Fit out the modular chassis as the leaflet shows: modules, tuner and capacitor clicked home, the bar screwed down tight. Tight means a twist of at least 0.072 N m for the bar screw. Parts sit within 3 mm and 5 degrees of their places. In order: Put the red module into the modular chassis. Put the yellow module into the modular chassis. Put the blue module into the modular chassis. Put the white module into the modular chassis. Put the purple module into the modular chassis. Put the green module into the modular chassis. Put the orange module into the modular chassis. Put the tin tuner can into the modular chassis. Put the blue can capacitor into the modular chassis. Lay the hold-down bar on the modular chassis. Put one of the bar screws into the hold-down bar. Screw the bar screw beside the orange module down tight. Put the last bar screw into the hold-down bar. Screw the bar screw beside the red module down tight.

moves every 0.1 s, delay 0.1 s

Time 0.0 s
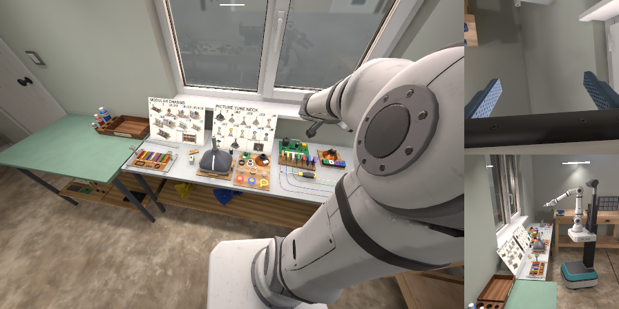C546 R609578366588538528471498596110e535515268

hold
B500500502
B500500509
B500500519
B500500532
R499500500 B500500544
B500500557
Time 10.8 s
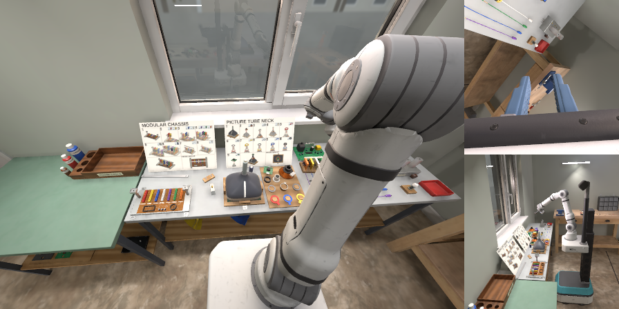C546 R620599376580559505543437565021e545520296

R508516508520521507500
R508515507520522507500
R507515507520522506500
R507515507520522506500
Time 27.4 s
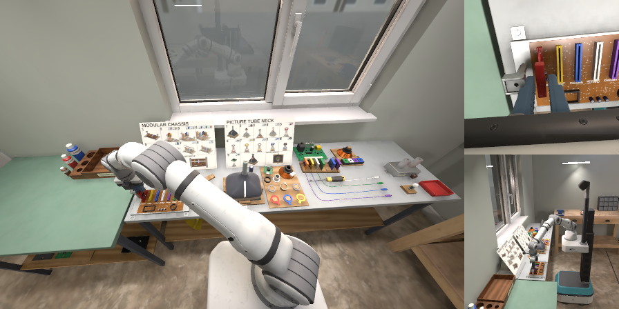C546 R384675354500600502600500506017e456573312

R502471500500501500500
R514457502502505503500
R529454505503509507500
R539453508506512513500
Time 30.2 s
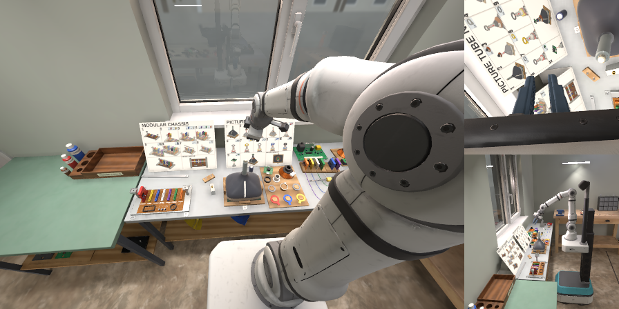C546 R526608383496588548466544417017e535515272

R564516517501525504500
R563518518501524504500
R562521517502523504500
R560524517502523505500
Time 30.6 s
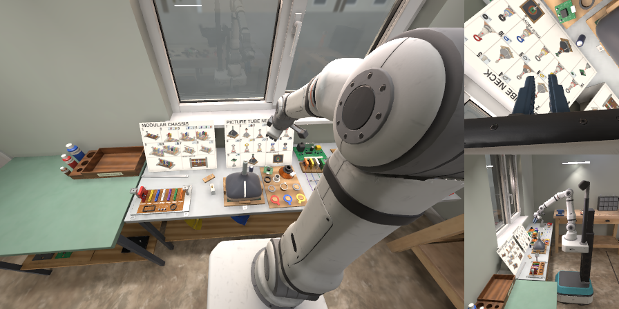C546 R552615390506587549438541434017e538516283

R559526517503522505500
R558529517502521504500
R558531517501521504500
R556534515496520506500
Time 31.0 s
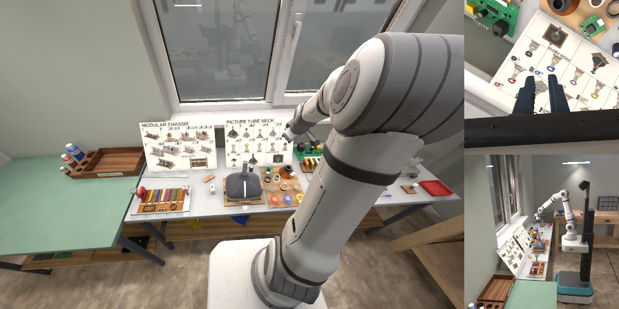C546 R575625396515586548418538457017e545520298

R555536514490519508500
R553539513484519510500
R550540511481518510500
R548541510480517510500
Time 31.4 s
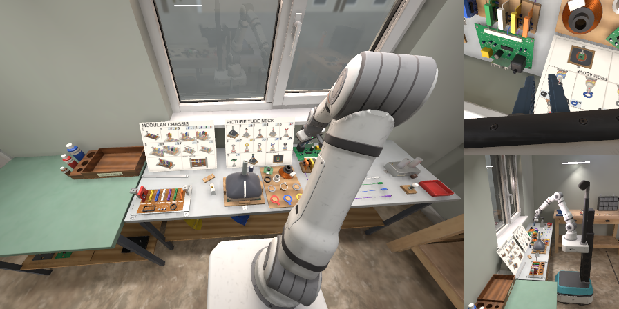C546 R597640402515594530405522477017e559532318

R545542509481516509500
R541546509485514507500
R534547508489512505500
R521542505494509503500
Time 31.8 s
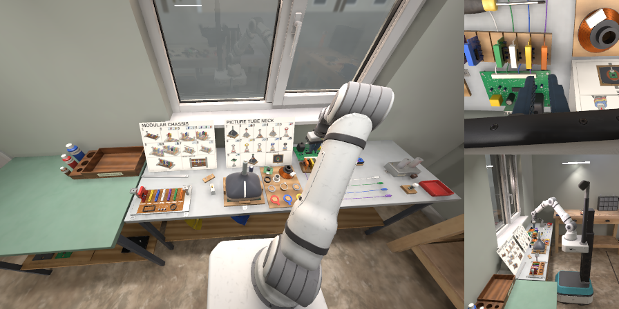C546 R615658405506600504400507494017e574552335

R509533502
R502518500
R500505500501500499500
hold
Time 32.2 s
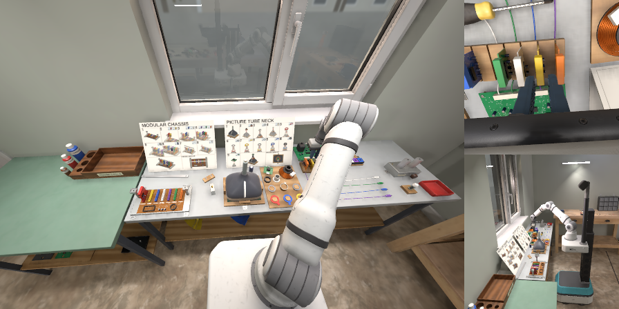C546 R619670406505600499400505500017e577559339

hold
hold
R500500500
R501505500500500500504
R502514499
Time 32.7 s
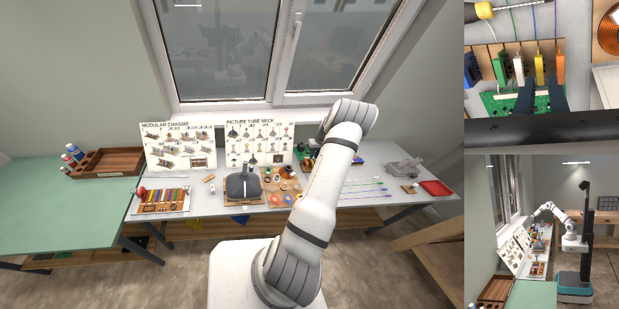C546 R619670406505600500400505500017e577559339

R503519499
R502518499
R502515499
R501512500
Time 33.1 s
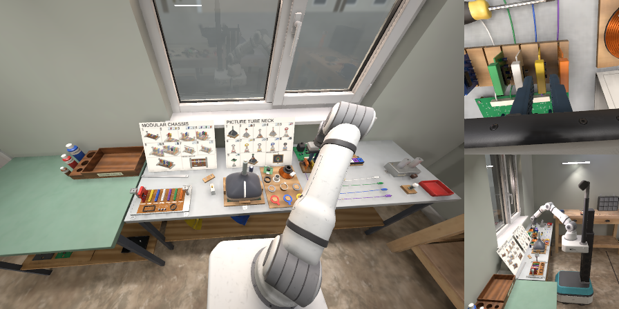C546 R619677406505600500400505500021e578563341

R501508500
hold
hold
hold
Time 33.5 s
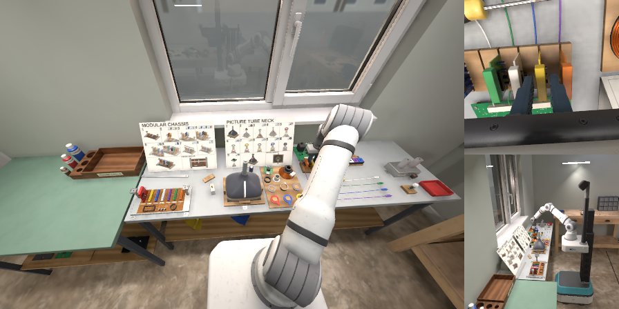C546 R620679406505600500400505500021e579564342

hold
R500500500500500500479
hold
hold
hold
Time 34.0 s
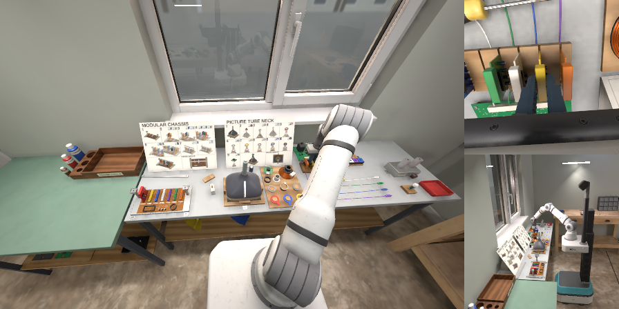C546 R620679406505600500400505500011e579564342

hold
R501499500500500502500
R502498500500500504500
R502496500500500505500
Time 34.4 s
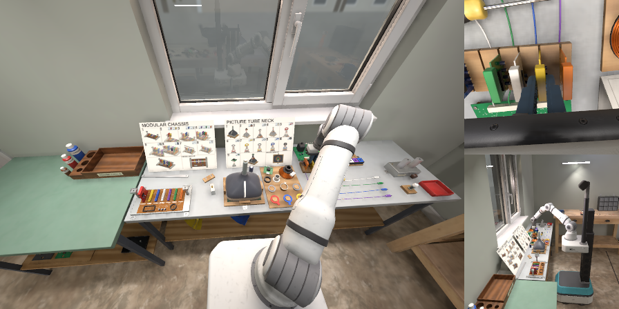C546 R620679406503600500400503500011e580565342

R501493499
R500487499
R500483500
R500487500
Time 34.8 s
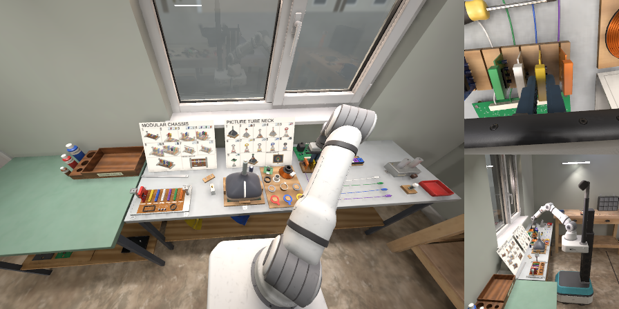C546 R621675406500600500400500500011e580563340

hold
hold
hold
R500485500
R499469500
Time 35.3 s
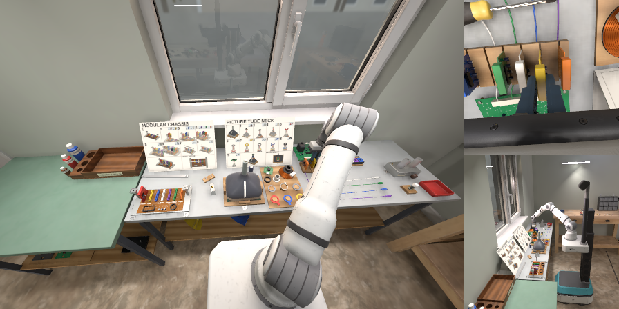C546 R620673406500600500400500500011e579561340

R493452498502497499500
R485447496504493498500
R473446493509489494500
R462451491514487491500
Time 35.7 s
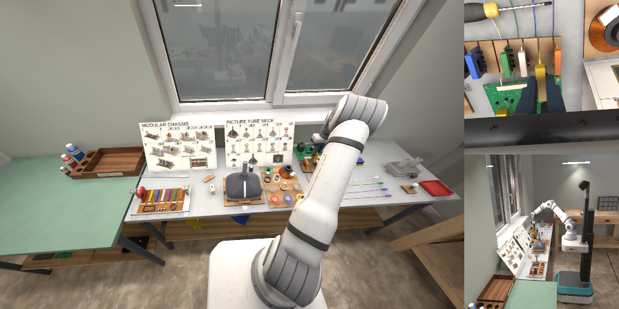C546 R617654405502600504400502494011e572547331

R455456489518485488500
R452460490520483487500
R450463489520482487500
R448464488517482488500
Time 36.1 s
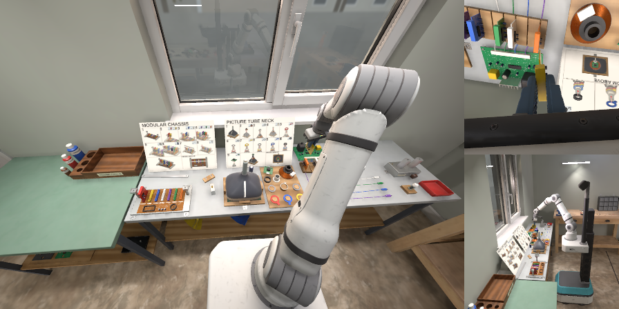C546 R598637401515594532406524476011e555527310

R446466486511481491500
R445469486505480493500
R443472485500479494500
R441474484497478495500
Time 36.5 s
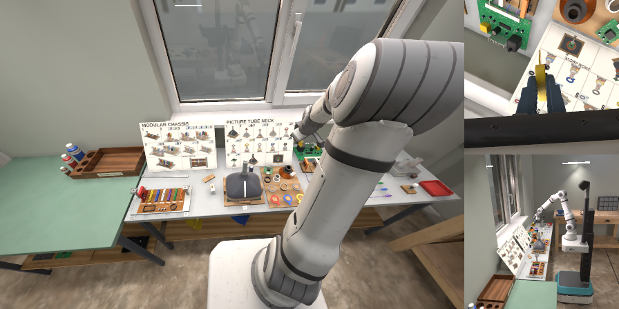C546 R576623395516586549419540456011e542518292

R440476484496478495500
R439477484496477495500
R438480484497476495500
R437482485497475496500
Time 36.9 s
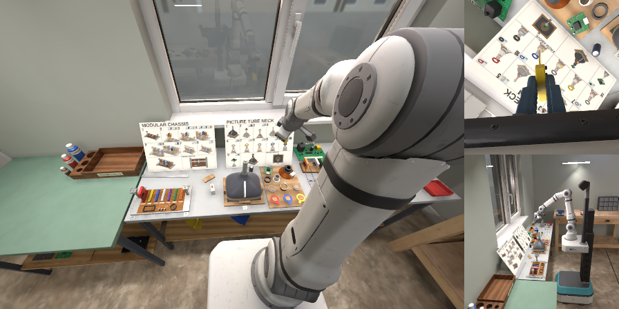C546 R552613389508587549441544432011e536516278

R436485485498475496500
R435487485498474496500
R435490485499474495500
R435492485499474495500
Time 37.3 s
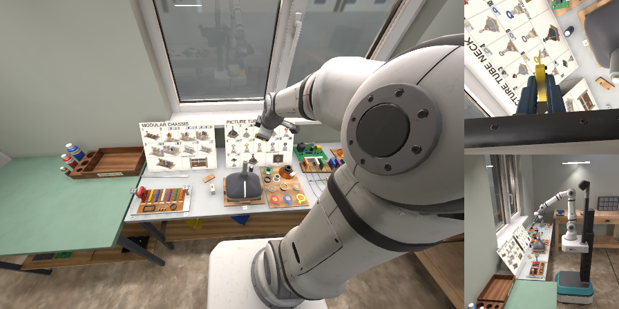C546 R526607382496588548472545415011e535515270

R434495486500474496500
R433498486500473496500
R433501487501473496500
R433503487502473496500
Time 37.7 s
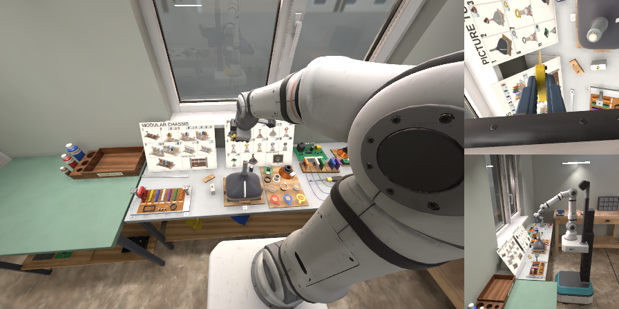C546 R499606376486588546507547412011e535515269

R433506487502474496500
R433509487503474496500
R433512488503475497500
R434515489504475497500
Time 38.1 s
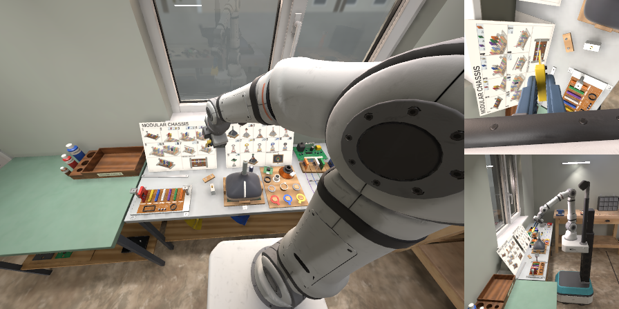C546 R473608371475587542541549423011e530516275

R435517489504475496500
R436519489505476496500
R436522490505477497500
R437524491505478497500
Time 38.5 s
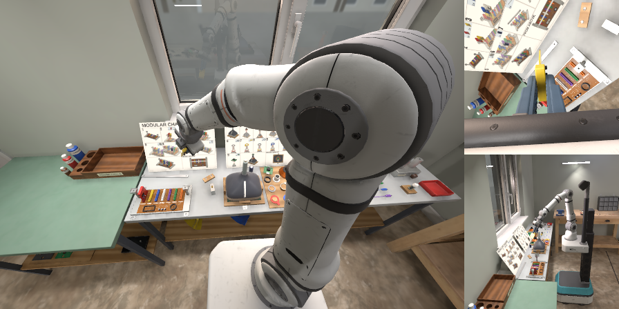C546 R447615366466586538566550445011e519518285

R438527491505478496500
R440529491503479494500
R442532490499480490500
R444535490494481485500
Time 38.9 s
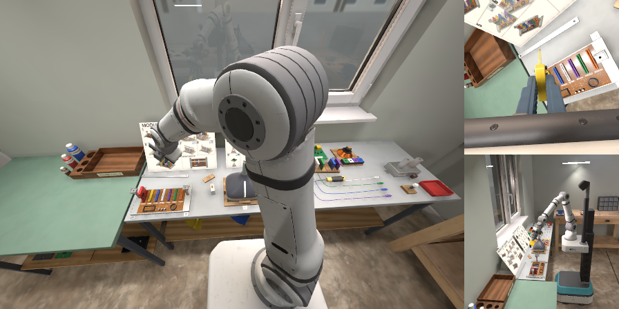C546 R423626362462587532583547470011e502525294

R448538490491482481500
R452540490489483479500
R458545490488484479500
R464550491488485480500
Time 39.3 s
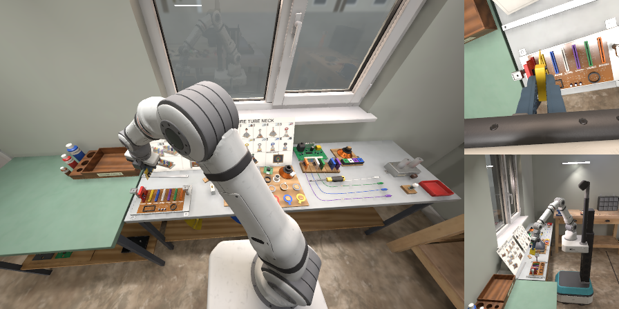C546 R402642357482598512597520489011e478543305

R474556494491487485500
R483557496495489491500
R493548498498493496500
R498535499
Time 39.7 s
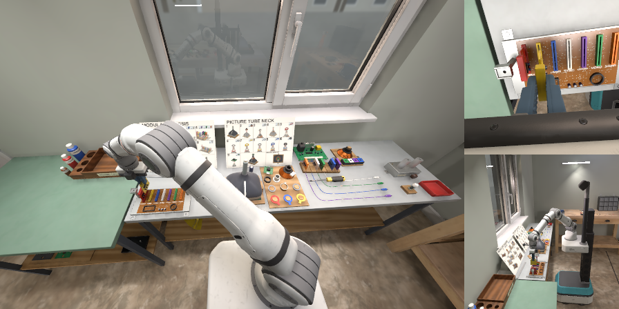C546 R392664355500600500600500505011e462563312

R500518500
hold
R500500500
hold
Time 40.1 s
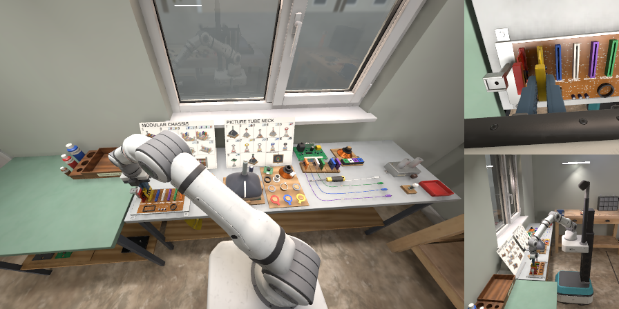C546 R392671355500600500600500506011e461566313

hold
R500502499
R500504498
R500506498
R500505499
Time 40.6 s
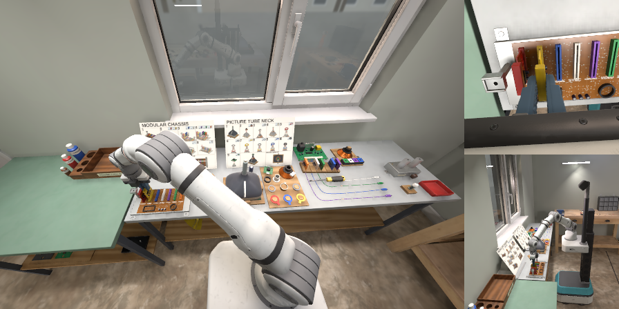C546 R392673354500600500600500506011e461566313

R500505500
R500505500
R500506500
R500506500
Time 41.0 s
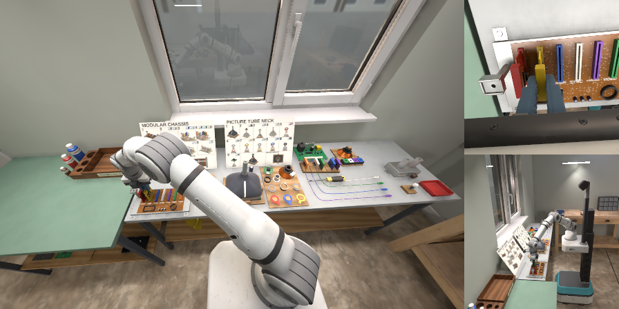C546 R392675354500600500600500506011e460567313

R500507500
R500508500
R500509500
R500511500
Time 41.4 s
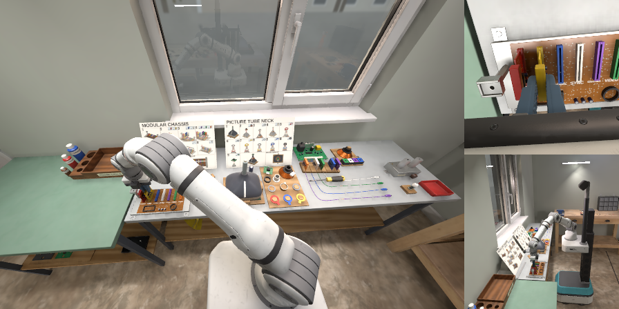C546 R392676354500600500600500506011e459568313

R500512500
R500513500
R500500500
hold
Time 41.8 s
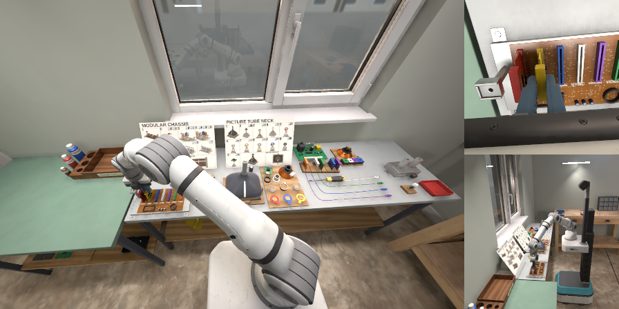C546 R392677354500600500600500506011e459569313

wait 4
R500499500
R500498500
hold
hold
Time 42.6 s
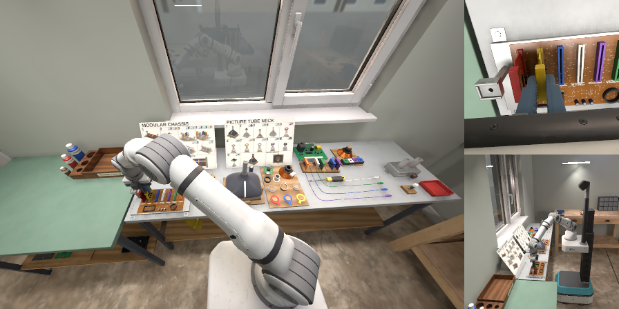C546 R392677354500600500600500506011e460568313

R500497500500500500510
hold
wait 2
R501500500
hold
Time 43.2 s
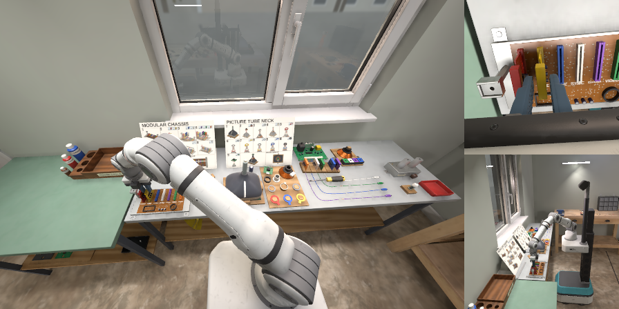C546 R392676354500600500600500506021e460568313

hold
hold
R500486500
R503471500501501500500
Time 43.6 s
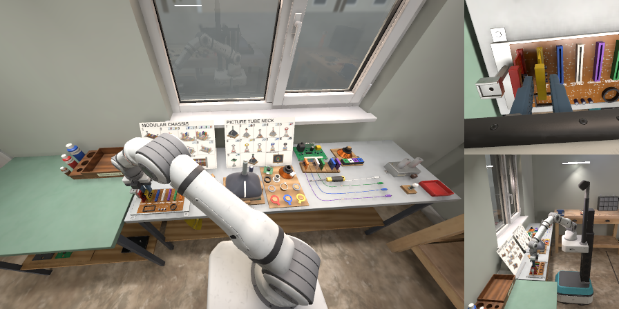C546 R392675354501600499600500506021e460567313

R516457502502505503500
R531454504504509507500
R542453508507512512500
R547456509510513516500
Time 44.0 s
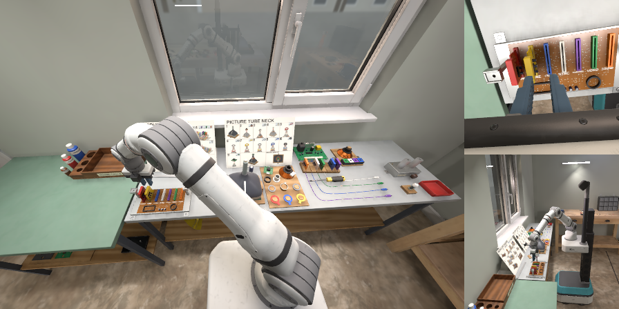C546 R402657356491599506599509496021e473548309

R548459509512514519500
R550461510512515520500
R551462510511517519500
R553463510509517517500
